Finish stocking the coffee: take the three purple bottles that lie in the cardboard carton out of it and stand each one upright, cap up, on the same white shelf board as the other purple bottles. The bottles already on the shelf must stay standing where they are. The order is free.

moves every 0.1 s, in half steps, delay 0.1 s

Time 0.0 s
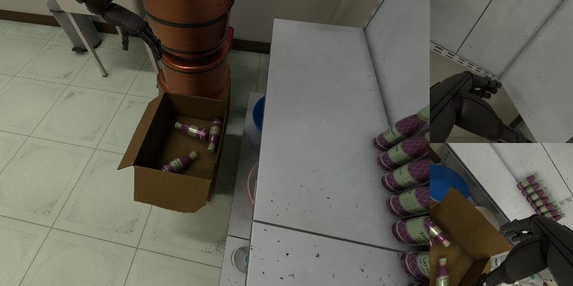C561 R454586369500600500598500479080t513490603i518589604m503590605r489590602e456479407 L576571470499600500402499520080t513510603i518411604m503411605r489410602e527469527

hold
R500504500 L500504500
R500518500e500518500 L500518500e500518500
R500528500e501530503 L500530500e499532502
R500528500e501530503 L500528500e498532504
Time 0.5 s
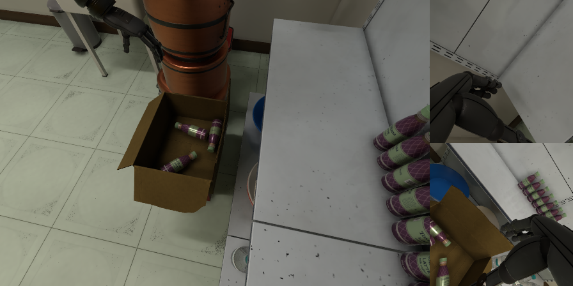C561 R454589369500600500598500479080t513490603i518589604m503590605r489590602e455481407 L576574470499600500402499520080t513510603i518411604m503411605r489410602e528471526

R500514500e502518501 L500514500e498516504
hold
hold
hold
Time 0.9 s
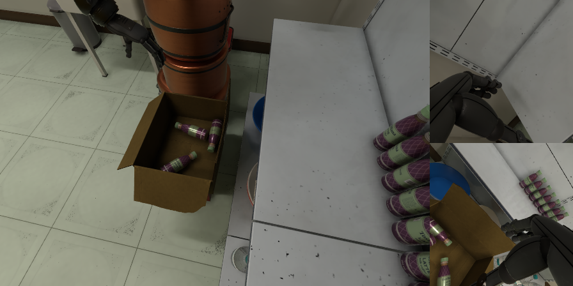C561 R454592369500600500598500479080t513490603i518589604m503590605r489590602e456485407 L576576470499600500402499520080t513510603i518411604m503411605r489410602e527475527

hold
R502532492496508500500t500505501i500495501m500495500r500495500
R505566482493516501500
R506584476492522503500m500495500r500496500
R508592472489524503500t500508501i500496501m500499500
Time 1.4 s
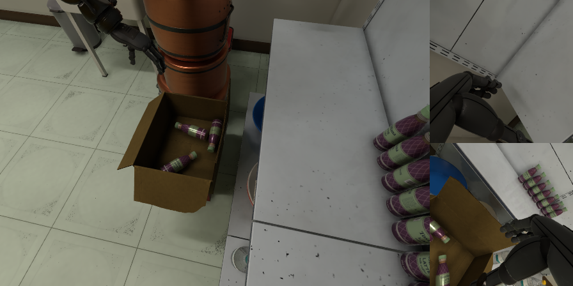C561 R455599367500600498596500473079t513494604i518585605m503586605r490586602e454489404 L576577470499600500402499520080t513510603i518411604m503411605r489410602e527475527

R508594472488524505500t500501500i500499500m500499500r500499500
R510594472489524508500t500499500e478564461
R513594471489524508500i500502500
R512594473490524506500i500501500
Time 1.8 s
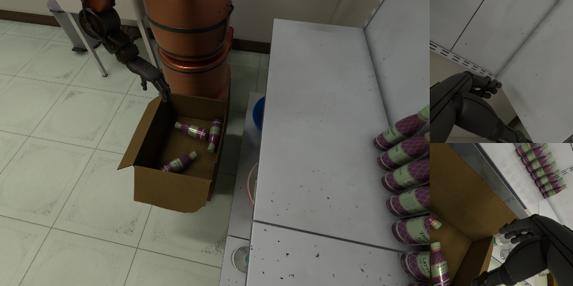C561 R457620360495599491590501456074t513497605i518582606m503584605r490584602e450503394 L576577470499600500402499520080t513510603i518411604m503411605r489410602e528475527

R514594473491526509500
R517594473490526511500
R516594474490524511500
R515594476489524512500
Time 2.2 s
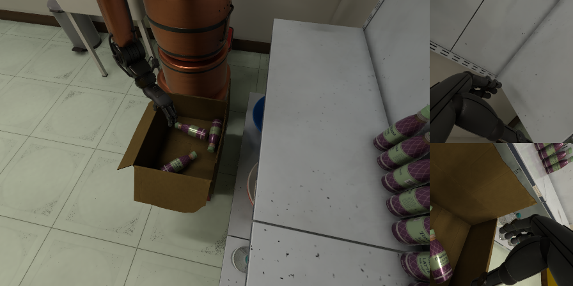C561 R460642354486598486580502440076t513495605i518583606m503584605r490584602e450520386 L576577470499600500402499520080t513510603i518411604m503411605r489410602e528475526

R516596479489524512500
R516596482489524512500
R514596482489522512500
R510596485489518512500
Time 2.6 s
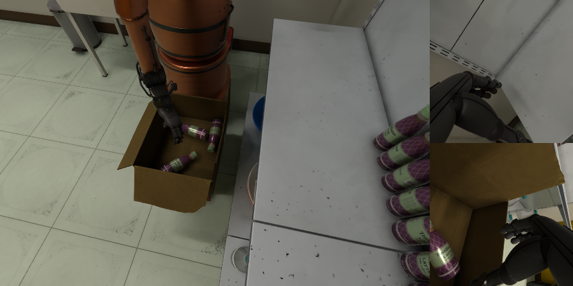C561 R463663349475595482567504426076t513495605i518583606m503584605r490584602e459542380 L576577470499600500402499520080t513510603i518411604m503411605r489410602e528475526

R506596485493514510500
R500592487494512508500
R497582489495508506500
R497566492496506503500
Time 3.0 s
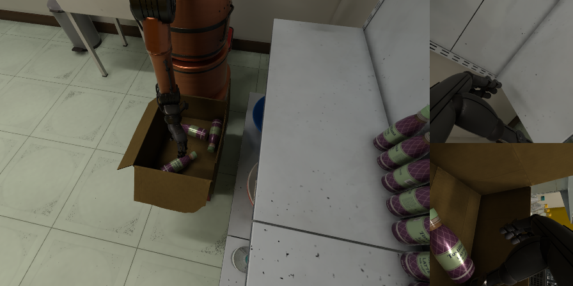C561 R464684346465592480558505419076t513495605i518583606m503584605r490584602e467564382 L576577470499600500402499520080t513510603i518411604m503411605r489410602e528475526

R496536495
hold
hold
hold
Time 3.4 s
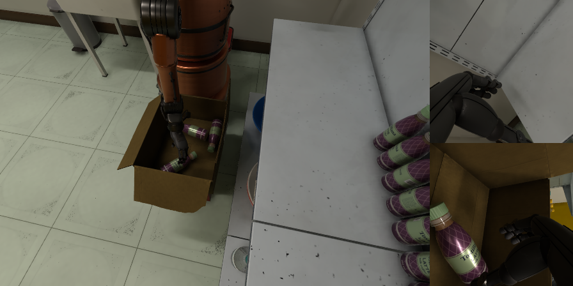C561 R463694345464591480556504417076t513495605i518583606m503584605r490584602e468574385 L576577470499600500402499520080t513510603i518411604m503411605r489410602e528475526

R500500500
hold
R499520497499498502500
R499554493499498506500
R497574492499498506500
R494574490
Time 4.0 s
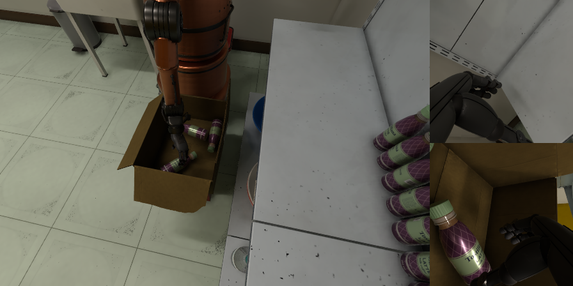C561 R463700344462590479557505418076t513495605i518583606m503584605r490584602e469581388 L576577470499600500402499520080t513510603i518411604m503411605r489410602e528475526

R490566493499500502500t500512500i500489500m500488500r500488500
R491552495
R493532496t500510500i500490500m500488500r500489500
R496512495t500510500i500490500m500488500r500488500
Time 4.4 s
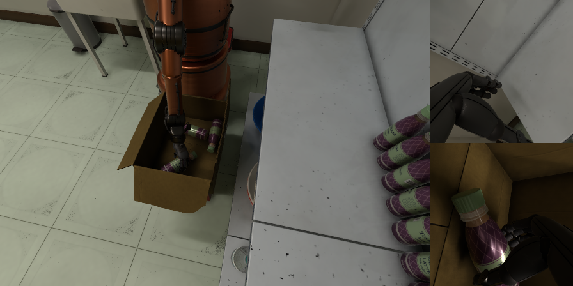C561 R461714343460589479557506418058t513504605i518575606m503575605r490575602e468600401 L576577470499600500402499520080t513510603i518411604m503411605r489410602e528475526

Rt500511500i500503500m500488500r500488500
Rt500503500i500501500m500500499r500499500
Rt500516498i500495499m500499499r500499499
Rt501526495i500486498m500496498
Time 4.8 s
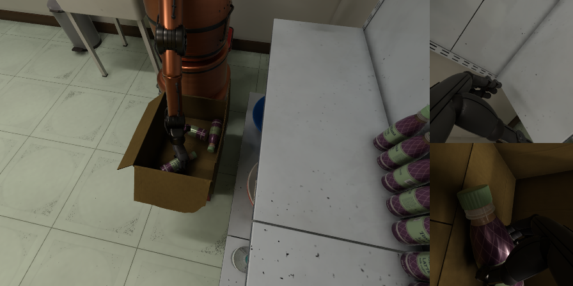C561 R461716342461589479557505418050t513507605i518572606m503568606r489566603e467603405 L576577470499600500402499520080t513510603i518411604m503411605r489410602e528475526

Rt501528494i500486498m500492498r500496499
Rt501529493i499483498m501488498
Rt500528493m501487498r501495500
Ri499484497
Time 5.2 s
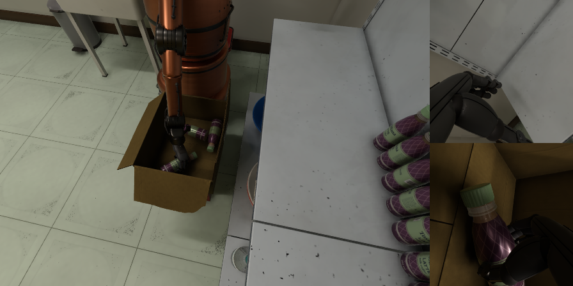C561 R461716342461589479557505418043t514512605i518568605m503569605r489568602e467604405 L576577470499600500402499520080t513510603i518411604m503411605r489410602e528475526

hold
hold
hold
hold
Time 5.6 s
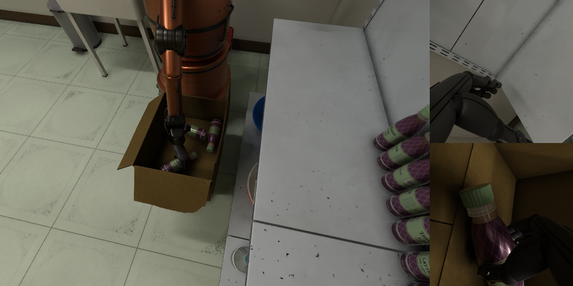C561 R461716342461589479557505418042t514512605i517566605m503567605r490566602e467604405 L576577470499600500402499520080t513510603i518411604m503411605r489410602e528475526

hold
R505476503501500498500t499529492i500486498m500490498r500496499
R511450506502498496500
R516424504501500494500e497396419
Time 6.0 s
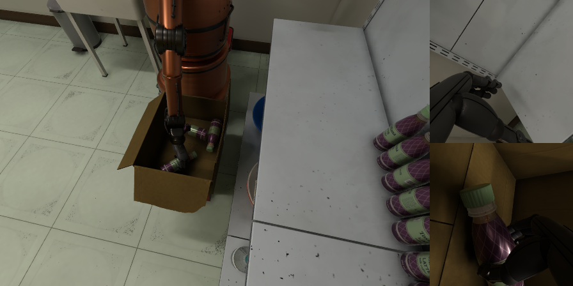C561 R461714343461590479557506418042t514512605i517566605m503567605r490566602e468600401 L576577470499600500402499520080t513510603i518411604m503411605r489410602e528475526

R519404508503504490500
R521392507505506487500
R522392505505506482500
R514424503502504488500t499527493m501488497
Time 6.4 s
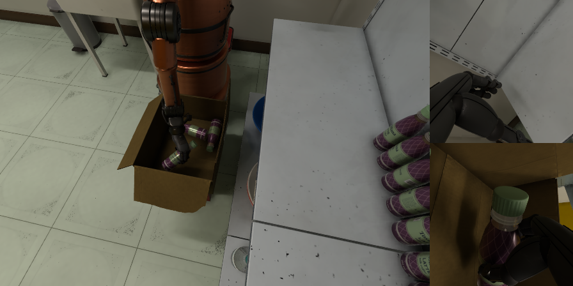C561 R465695345467593482555503417041t513513604i518566605m503568606r489566602e467576385 L576577470499600500402499520080t513510603i518411604m503411605r489410602e527475527

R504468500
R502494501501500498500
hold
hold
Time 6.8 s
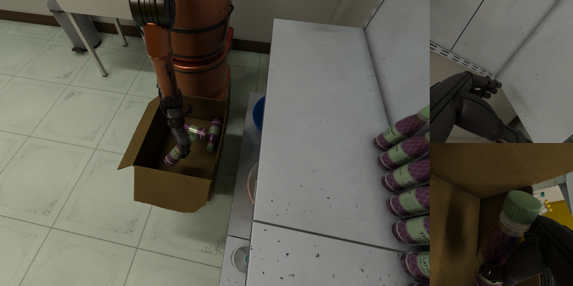C561 R467686345472595483554501416041t513513604i518566605m503568606r489565602e465566382 L576577470499600500402499520080t513510603i518411604m503411605r489410602e528475527

R514462491502506496500
R528426485502512492500
R535406485501514489500
R536404487503514490500
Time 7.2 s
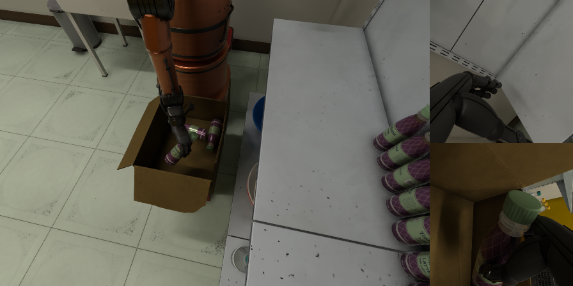C561 R470678343475596485550500414041t513513604i518566605m503568606r489565602e466558380 L576577470499600500402499520080t513510603i518411604m503411605r489410602e527475527

R540402485503514490500
R541400487501514489500e507406504
R541400487502514488500e504410509
R539402487502514488500 L499498502
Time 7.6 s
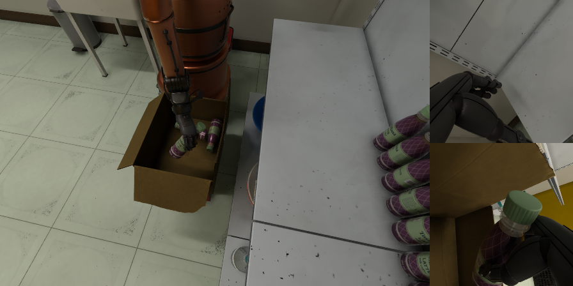C561 R479657340481598489540498409041t513513604i518566605m503568606r489565602e469537379 L576577470499600500402499520080t513510603i518411604m503411605r489410602e527475527

R542404488500512487500
R544404489500512487500
R548406491500514487500
R550408490500514487500
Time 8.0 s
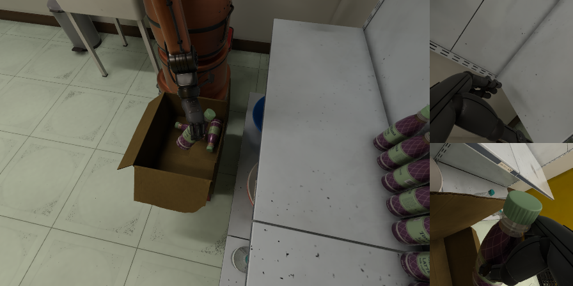C561 R489636338491599491530495405041t513513604i518566605m503568606r489565602e472518384 L576577470499600500402499520080t513510603i518411604m503411605r489410602e527475527

R557412490499512484500
R564416491500512482500
R573428491501512480500
R580438490500510478500m501487496r501497500
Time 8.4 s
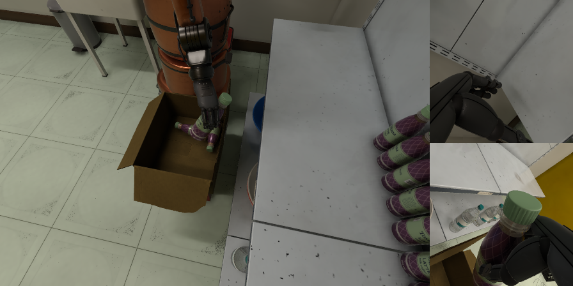C561 R502617336502600492520492402041t513513604i518566605m503568606r489565602e476503390 L576577470499600500402499520080t513510603i518411604m503411605r489410602e527475527

R587450489500510478500
R593460490502510479500
R596468490503510477500e527504501
R598474490501508476500
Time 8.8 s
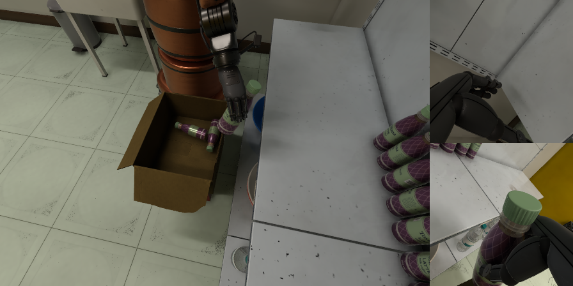C561 R522606333518598492510490401041t512513604i518566605m503568606r490565602e482499394 L576577470499600500402499520080t513510603i518411604m503411605r489410602e527475527

R599480489501508476500
R600484490503510477500
R600488490506508476500
R599494489506508476500
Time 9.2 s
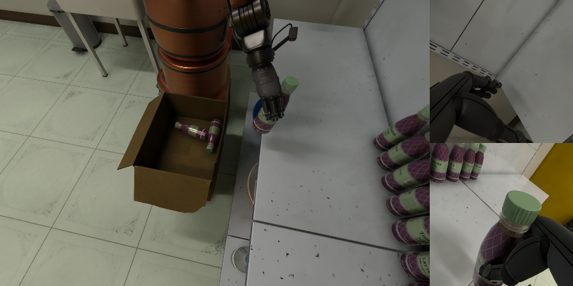C561 R544601331535593493501492400041t512513604i518566605m503568606r490566602e490503393 L576577470499600500402499520080t513510603i518411604m503411605r489410602e527475527

R597502488506510476500
R594512489505508478500
R578528489505508482500
R559540491504508484500
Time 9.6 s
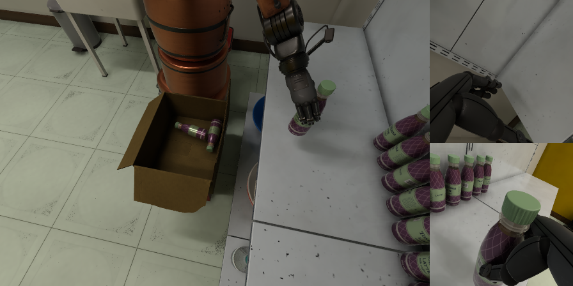C561 R567602328551586494494497400041t512513604i518566605m503568606r490566602e500512391 L576577470499600500402499520080t513510603i518411604m503411605r489410602e528475527

R535542494503506490500e515558485
R514538496502504496500t502527493
R504522500
R500506500498502499500
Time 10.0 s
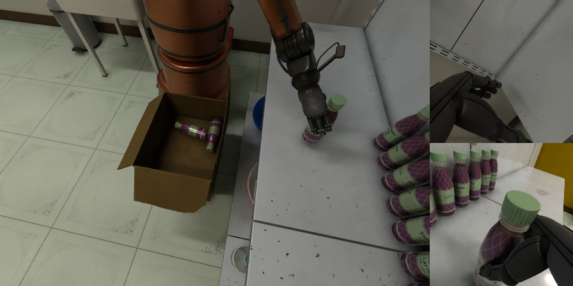C561 R576612326557582494489500401041t512513604i518566605m503568606r490566602e505524389 L576577470499600500402499520080t513510603i518411604m503411605r489410602e527475527

hold
hold
hold
R499496502
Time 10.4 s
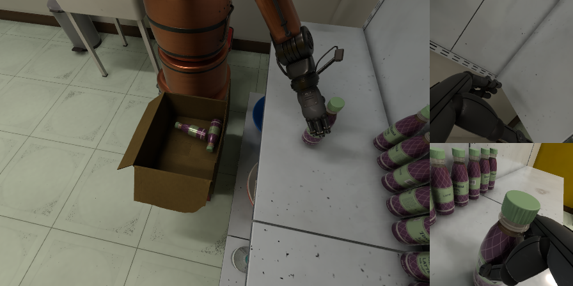C561 R576613326558581493488500401041t512513604i518566605m503568606r490566602e505525388 L576577470499600500402499520080t513510603i518411604m503411605r489410602e527475527

R499500502
R499504502
R500508500
R500508500
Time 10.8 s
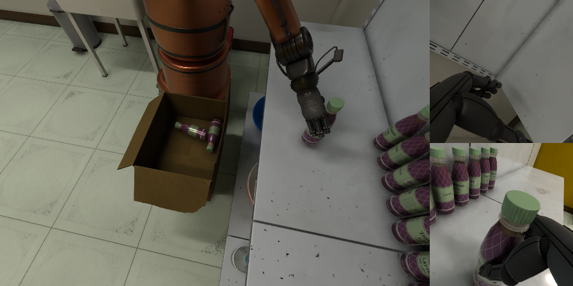C561 R576613326557582493488500401041t512513604i518566605m503568606r490566602e505526388 L576577470499600500402499520080t513510603i518411604m503411605r489410602e527475527

R497508501
R497508501
R500508500
R500508500t503527493i498487498
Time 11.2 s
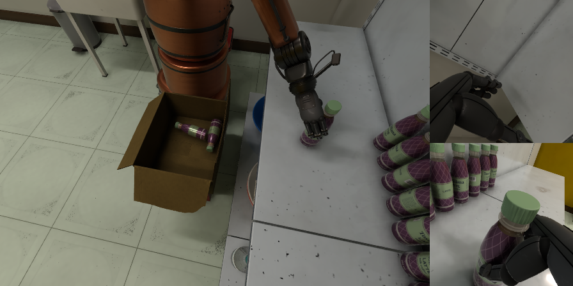C561 R576616326557582493488500401041t512513604i518566605m503568606r490566602e505528388 L576577470499600500402499520080t513510603i518411604m503411605r489410602e527475527

R499508502
R500498500
R500496500
hold
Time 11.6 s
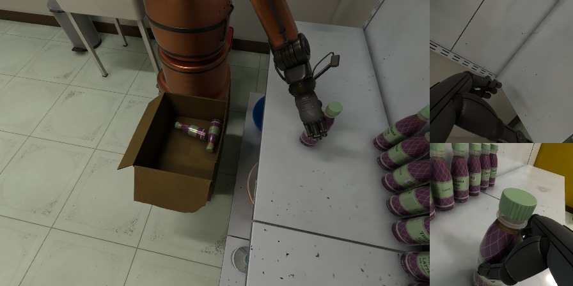C561 R576617326557582493488499401041t515513605i517566605m503567605r490565602e505529388 L576577471499600500402499520080t513510603i518411604m503411605r489410602e527475527

hold
Rt499528493r500497500
hold
Rt499526493
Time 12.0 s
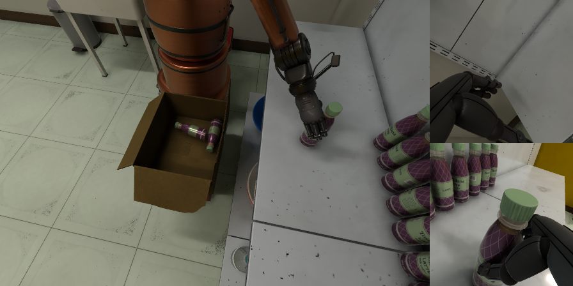C561 R576617326557582493488500401041t514513605i517566605m503567605r490565602e505529388 L576577470499600500402499520080t513510603i518411604m503411605r489410602e527475527

R499500502t500513498i500494499m501494499r500499500
Rt501500500i500501500m500501500r501500500
Rt501498500i500503500m500502500r500503500
Rt500497500i500504500m500504500r500505500
